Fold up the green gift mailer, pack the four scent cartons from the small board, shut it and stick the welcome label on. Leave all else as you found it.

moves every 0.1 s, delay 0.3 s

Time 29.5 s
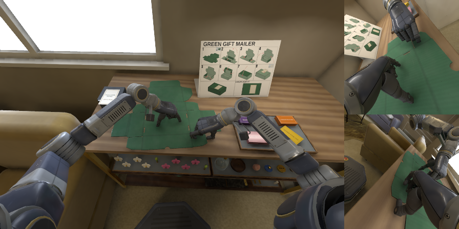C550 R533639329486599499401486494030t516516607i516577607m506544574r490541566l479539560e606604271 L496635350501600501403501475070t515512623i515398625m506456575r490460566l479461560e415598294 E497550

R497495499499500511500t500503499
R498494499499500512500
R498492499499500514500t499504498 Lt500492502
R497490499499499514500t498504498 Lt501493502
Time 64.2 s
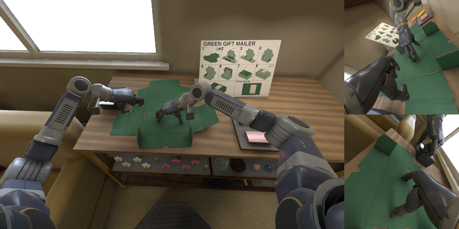C550 R497635351496600502402496517096t515488622i524605624m506606625r490541566l479539560e587587304 L454621360518597518409524466029t516483607i516423607m506456575r491460566l479461560e397600276 E497550

Rt503504502 L496513514506497506500
R501514498498500495500t504504502 L499504502502499502500
Rt503504501
Rt502504501
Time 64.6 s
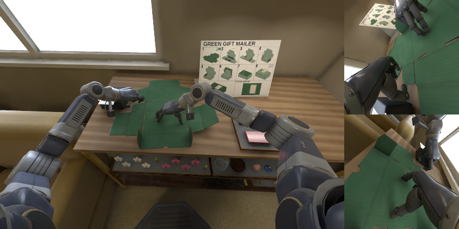C550 R497635351496600502402496517096t515488621i524605624m506606625r490541566l479539560e587588304 L448632377499593536409514460029t516483607i516423607m506456575r491460566l479461560e401601280 E497550

Rm499501502
Rt504503501
Rt503503501 L499505500501499500500
Rt501504501 L499510500
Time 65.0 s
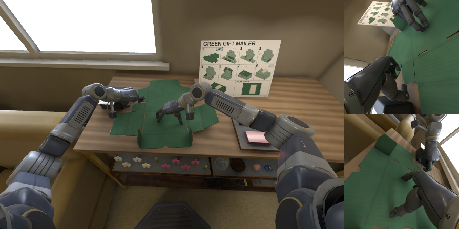C550 R497635352496600502402496517096t515488622i524605624m506607625r490541566l479539560e587587304 L447633379495592539409512459029t516483607i516423607m506456575r491460566l479461560e402601280 E497550

Rt504503501 L499513499500498500500
Rt503503501 L499513499
L502508500501499499500
Rt499504501 L506504500
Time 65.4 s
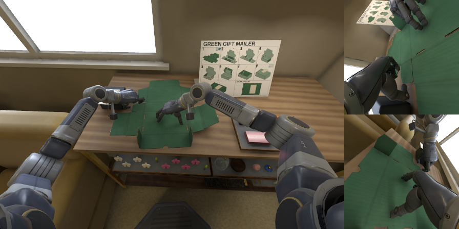C550 R497635352496600502402496517096t515488622i524605624m506607625r490541566l479539560e587587304 L447635379495592540410513459029t516483607i516423607m506456575r491460566l479461560e402603279 E497550

Rt503503501 L508504500
R500514498 L509503500
Rt503503501 L507501500501502496500
Rt501504501 L505498499504504492500
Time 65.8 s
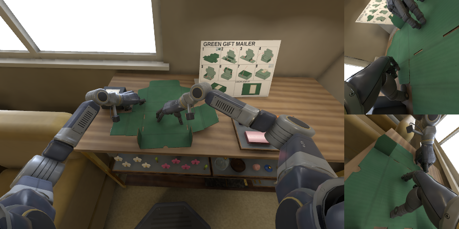C550 R497635352496600502402496517096t515489622i524605624m506607625r490541566l479539560e587588304 L449638379494591540411514457028t515483607i516423607m506456575r491460566l479461560e403605278 E497550

Rt504504501m498501501 L504497499505504491500t503498499
Rt503504501 L504497499504504491500t503497499e501506493
Rm498502501 L504495498504505490500
L505493498506505489500t503496498
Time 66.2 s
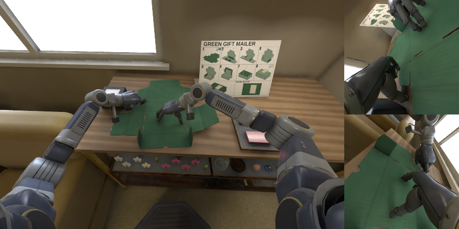C550 R497635352496600502402495517096t515488621i524605624m506606626r490541566l479539560e588588304 L450637379501590544410520461031t514485608i516423607m506456575r491460566l479461560e404606277 E497550

Rt501504502 L505491498506505489500
Rt499504502 L506489498505505489500t503495497
Rt503504502 L508488498505505489500
Rm499503501 L510488498505505490500
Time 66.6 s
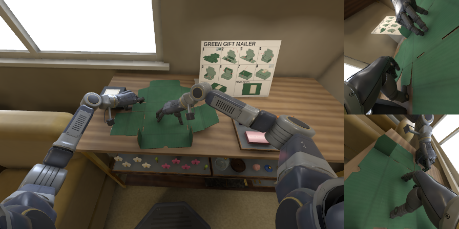C550 R497635352496600502402496517096t515488621i524605624m506606625r490541566l479539560e588588304 L450634379516585550412536468031t515485608i516423607m506456575r491460566l479461560e405609274 E497550

Rt502504501 L511489499503503494500t503497498
Rt502504501 L513490499500502497500
Rt504504501m499503501 L515490500497501497500t503500499
Rt503504501 L517490501495501497500t503501500
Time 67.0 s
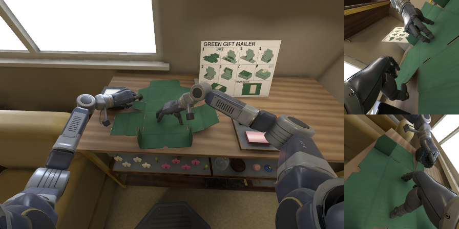C550 R497635352496600502402496517096t515488622i524605624m506606625r490541566l479539560e588588304 L451628378531578555416549477027t516481606i516423607m506456575r491460566l479461560e407612273 E497550

Rt501504501 L518489502494501496500t502503500
Rt504503501 L517488502493500496500t500503500
Rt503503501 L518493502490499497500t499503500e498489512
Rt502503501 L518498503488498499500t498502500
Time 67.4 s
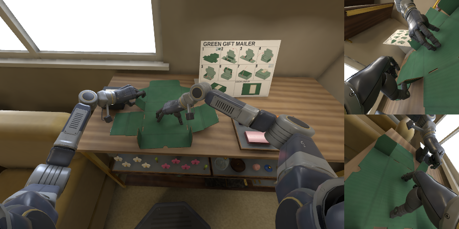C550 R497635352496600502402496517096t516488622i524605624m506607625r490541566l479539560e587587304 L457623378535579550418551476026t519480605i516423607m506456575r491460566l479461560e407611275 E497550

Rt499504501 L521503504487499497500t498502500
Rt503503501 L523507504487500495500
L522510503489500494500
Rt502503501 L519512502492499495500t499501500
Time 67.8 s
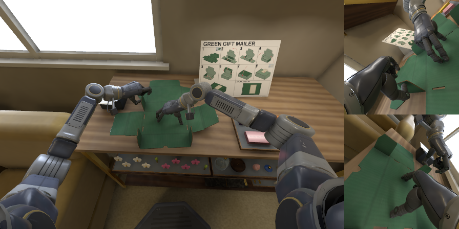C550 R497635352496600502402496517096t516488622i524605624m506607625r490541566l479539560e587587304 L465621379537585538420550466028t517483606i516423607m506456575r491460566l479461560e407606280 E497550

L515515503495494497500
Rt499504501 L512517503498489499500
Rt503503501 L510517502500489500500e502511490
Rm499502502 L508516502501491500500e502508492
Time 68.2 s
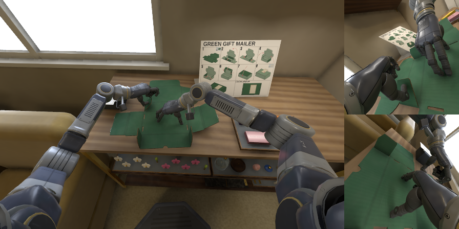C550 R497635352496600502402496517096t515488622i524605624m506607625r490541566l479539560e587587304 L475626380543586525425550458029t516483607i516423607m506456575r491460566l479461560e411605285 E497550

Rt502503501 L505514502
L503511501
Rt499504501 L502510500
Rt504503501 L502510500500500500500t502500499
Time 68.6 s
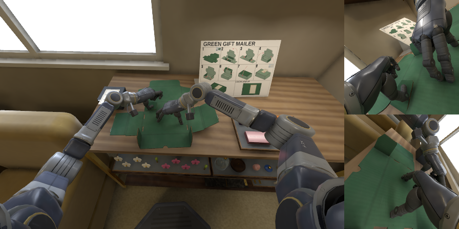C550 R497635352496600502402496517096t516489622i524605624m506607625r490541566l479539560e587587304 L479632381540586531432550447029t515484607i516423607m506456575r491460566l479461560e413609282 E497550

Rt504503501 Lt502500500
hold
Rt499504501
Rt504503501m500501501 L498499500501504498500t503500500
